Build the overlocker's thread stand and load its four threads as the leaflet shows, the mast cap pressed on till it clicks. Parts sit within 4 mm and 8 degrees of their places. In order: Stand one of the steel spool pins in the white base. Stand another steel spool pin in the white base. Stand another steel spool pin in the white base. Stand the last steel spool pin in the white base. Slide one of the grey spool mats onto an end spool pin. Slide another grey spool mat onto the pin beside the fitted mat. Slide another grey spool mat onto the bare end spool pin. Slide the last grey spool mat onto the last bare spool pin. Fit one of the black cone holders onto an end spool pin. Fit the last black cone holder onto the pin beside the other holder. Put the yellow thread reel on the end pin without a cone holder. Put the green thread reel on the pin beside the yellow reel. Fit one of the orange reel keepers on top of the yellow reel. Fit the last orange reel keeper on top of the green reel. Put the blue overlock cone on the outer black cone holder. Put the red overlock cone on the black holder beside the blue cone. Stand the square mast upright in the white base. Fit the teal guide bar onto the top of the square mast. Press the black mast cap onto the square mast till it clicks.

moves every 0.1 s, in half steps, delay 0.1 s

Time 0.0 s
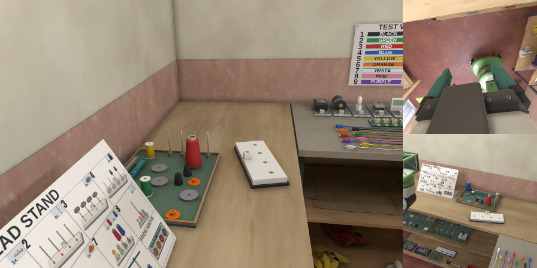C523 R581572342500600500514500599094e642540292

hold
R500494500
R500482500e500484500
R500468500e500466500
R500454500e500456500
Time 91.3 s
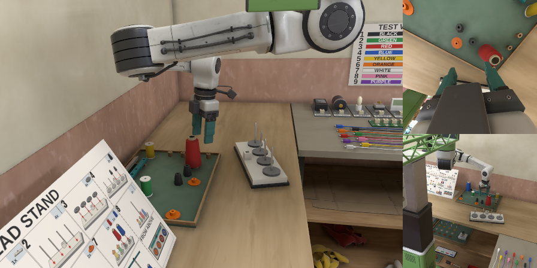C523 R494600492491600498450497587066e466521422

R450494495502474490500
R469500497503478493500
R478504499503482495500
R487508500502488496500
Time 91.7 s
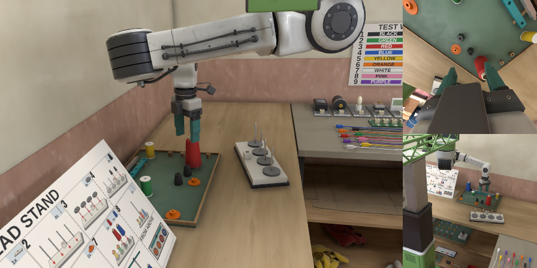C523 R484599491499600500434500575066e466523413

R493510501
R496510498
hold
hold
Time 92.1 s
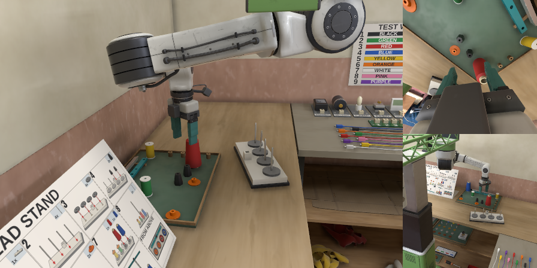C523 R482601491500600500433500574066e467524412

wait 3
R502510501500500500474
R502524501
R502548501
R500566500e506534505
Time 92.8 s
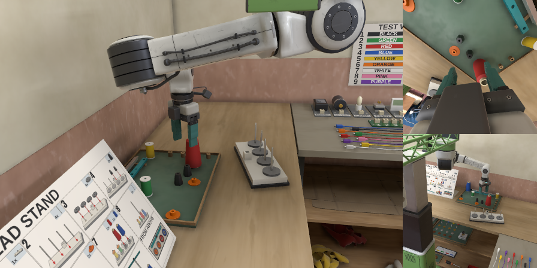C523 R482605491500600500433500574066e467527413

R502578501e508540510
R500578500e511544509
R502568501e510538507
R500554500e508530506
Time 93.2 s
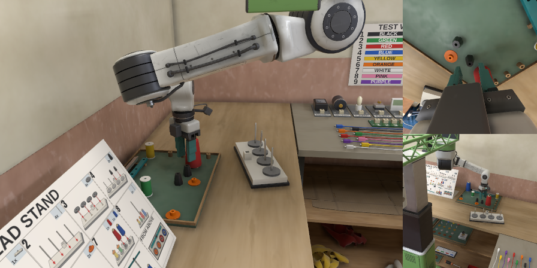C523 R483621491500600500433500574040e469536415

R500536500e506520505
R501522498
hold
R500502500
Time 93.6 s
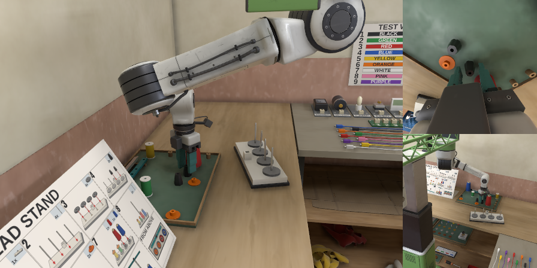C523 R483628491500600500433500574040e470539415

hold
R500500500
hold
hold
R500498500500500500460
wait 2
R500500500
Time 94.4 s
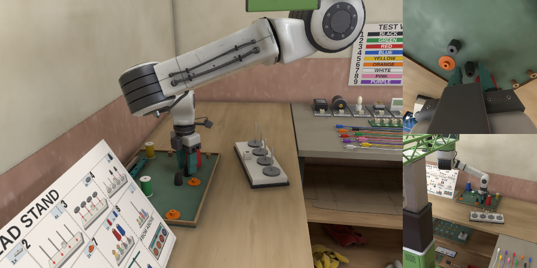C523 R483628491500600500433500574040e470539415

hold
hold
hold
hold
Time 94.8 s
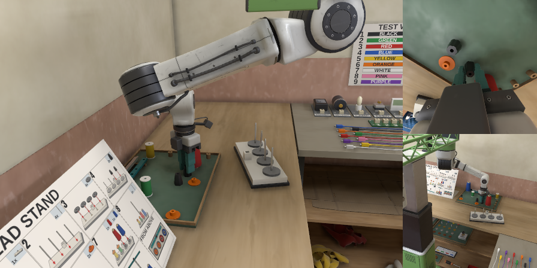C523 R483628491500600500433500574023e470539415

R500492500
R500480500500502500500
R500458500500508500500
R502432501500514500500e486454496
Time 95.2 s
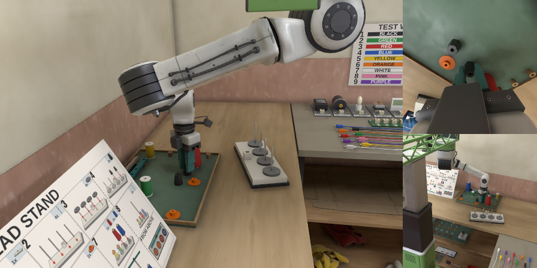C523 R482626491500600500433500574023e470538415

R505410503500520500500
R513398506498526499500
R523394513498530499500e488438512
R534398522500532500500e489436524
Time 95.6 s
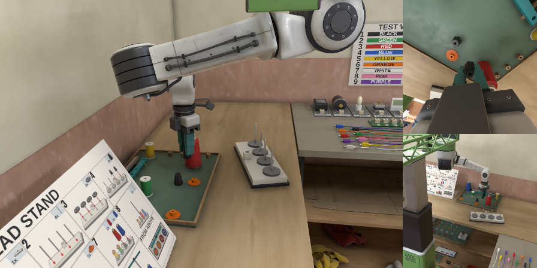C523 R484609492500600500444500583023e467528414

R548408531500534500500e492444536
R564420538498536499500e496454556
R576436546498534499500
R584454552500532500500
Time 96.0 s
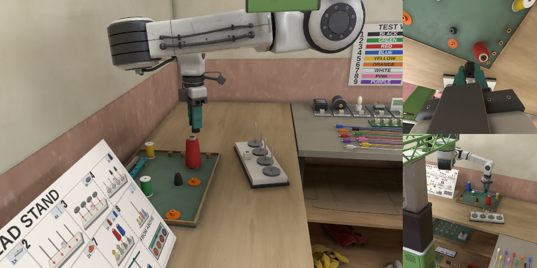C523 R495588499500600499469500595023e466514426

R590472557500530500500
R594486559500528500500e518494596
R594494559501524498500e527496600
R594498559501520498500
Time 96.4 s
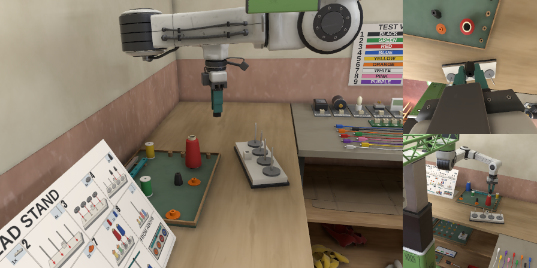C523 R512583509500600499487501599023e468513441

R592502558500518500500
R589508556500518500500
R580510550502520501500
R569514542503522499500
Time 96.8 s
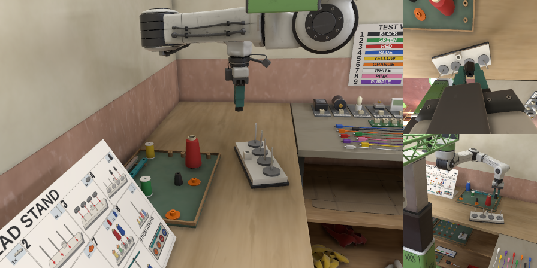C523 R533583523500600499503501600023e478515465

R553514533501520498500e534508551
R535516520500516500500e525502536
R521514512500512500500
R511514505
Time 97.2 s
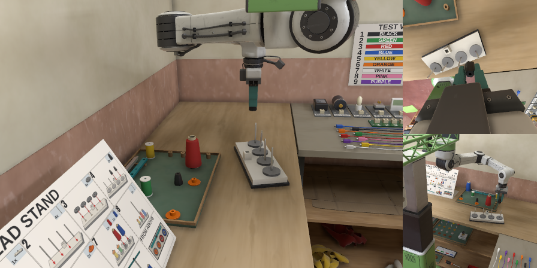C523 R543587529500600499517501599023e484517473

R505510504
hold
R500500500
hold
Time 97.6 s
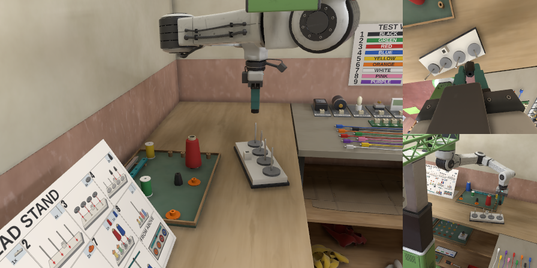C523 R544588530500600500518500598023e484518474

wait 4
R503504508
R507514519
R509530524
R509544524
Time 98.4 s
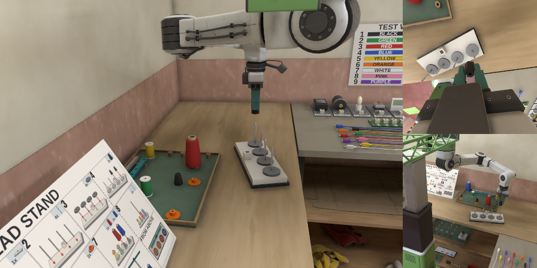C523 R544592533500600499518501598023e486520476

R508546517
R503538508
R501528503
R500522500e502506501
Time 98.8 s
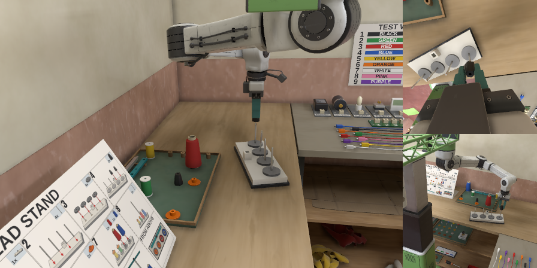C523 R545600535500600500518500598023e488525478

R501526498
R499536497
R499552497
R499562497
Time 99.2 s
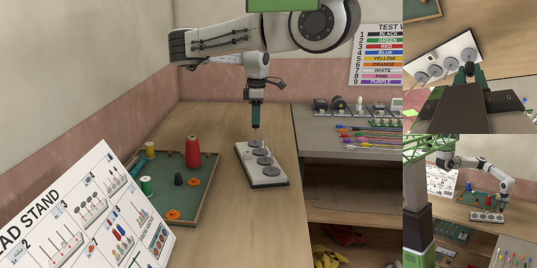C523 R545608535500600499518501598023e489529477

R500562496e508532497
R500554496e507524499
R499536497
R498522499
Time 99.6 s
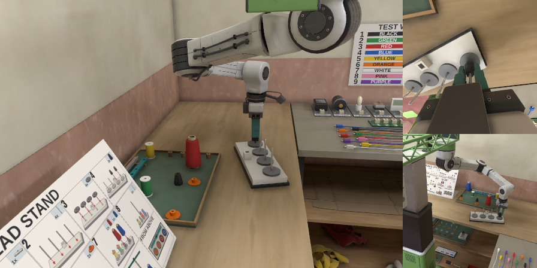C523 R545619534500600499518501598023e491535477

R500510500
hold
hold
hold
R500500500500500500517
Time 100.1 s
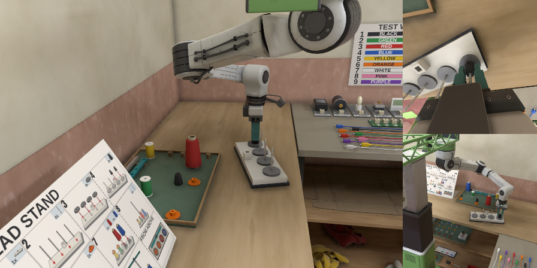C523 R545620534500600500518500598023e491536477

hold
hold
hold
hold
hold
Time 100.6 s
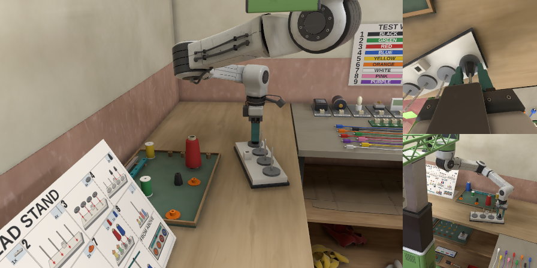C523 R545620534500600500518500598040e491536477

R501490498
R501478498
R498454499
R495426497e482456496
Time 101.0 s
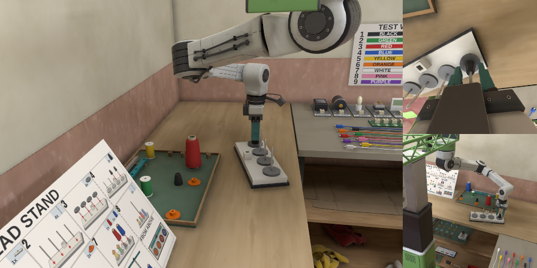C523 R545617534500600500518500598040e490534477

R485406489e473440487
R473398477e465436475
R455404464
R439418450
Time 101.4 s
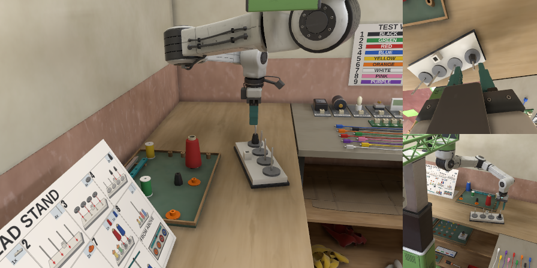C523 R541598530500600500518500598040e483521471

R426440440
R416464433e450472409
R412486429e452476399
R408502427
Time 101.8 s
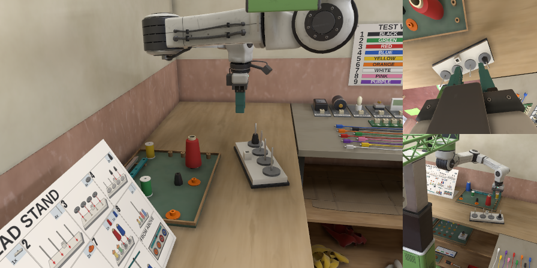C523 R527587520500600500518500598040e474516458

R408510427
R410514428
R411518426e481494392
R411518426
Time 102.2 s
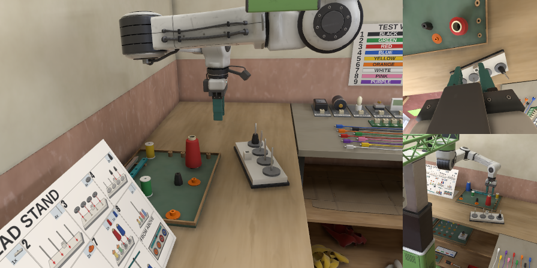C523 R506589503500600500518500598040e466515429

R412518429
R415522432
R421524437
R431524444e507500433
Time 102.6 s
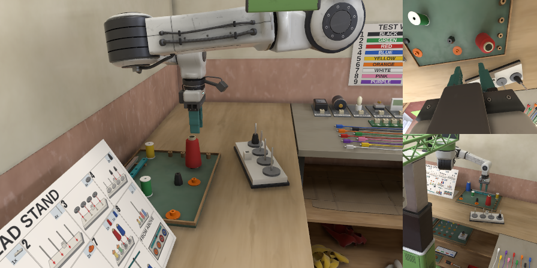C523 R490593489500600500518500598040e465515413

R446526455
R458526467
R472524479
R485518489
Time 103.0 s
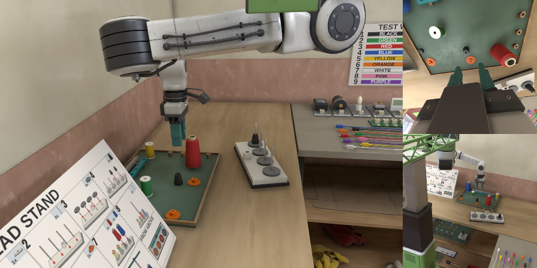C523 R477599479500600500518500598040e467517400

R495510496
hold
hold
R500500500
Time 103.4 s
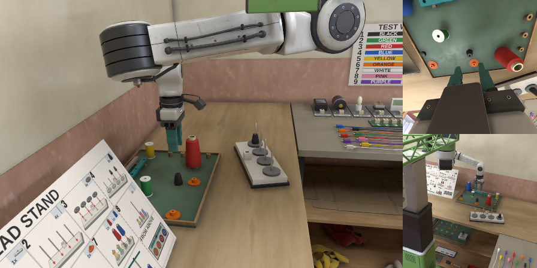C523 R476601478500600500518500598040e467518400

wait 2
R503510499
R503524499
R500548500
R500568500e503536512
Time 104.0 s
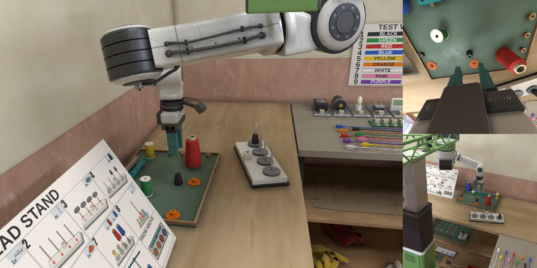C523 R476606478500600500518500598040e468522400

R500578500
R500578500
R503568499
R503554499
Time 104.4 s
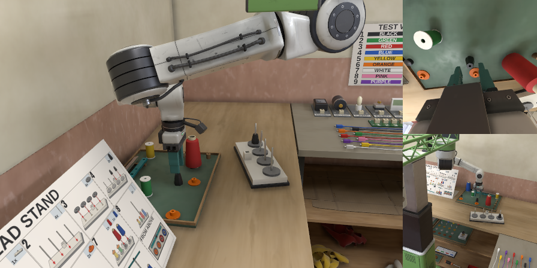C523 R476622478500600499518500598040e469531403

R500536500e504518506
R499522502
R500508500
hold
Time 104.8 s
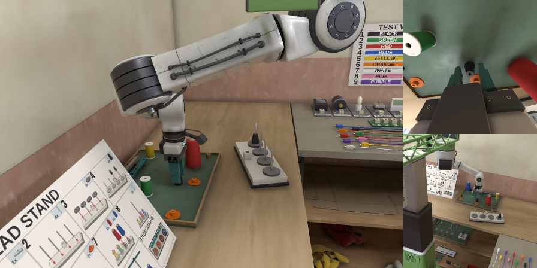C523 R476628478500600500518500598040e470534404

hold
hold
R500500500500500500460
hold
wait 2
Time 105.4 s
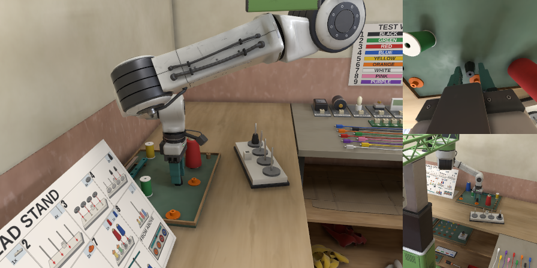C523 R476628478500600500518500598038e470534404

hold
hold
R500496500
R502488501
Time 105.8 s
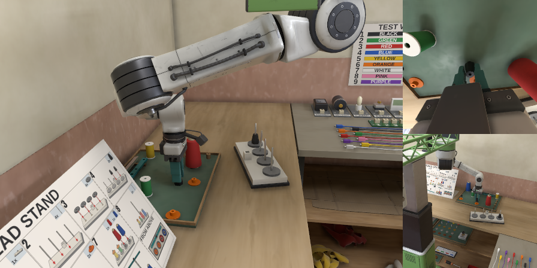C523 R476628478500600500518500598023e470534404

R505474503
R522458514
R543444526e490472522
R563440540e488472541
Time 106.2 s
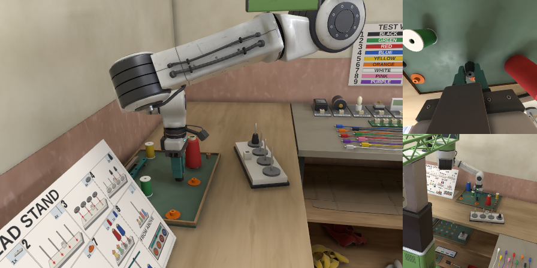C523 R478623479500600500518500598023e469532404

R573442547e489478552
R580446552e491484562
R581448553e494484570
R584450552
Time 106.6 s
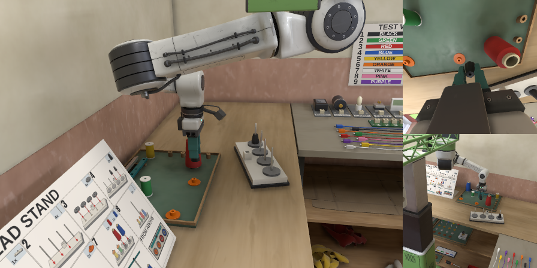C523 R494610490500600500518500598023e467526418

R585452550
R586452548
R587452546e508484583
R589452541
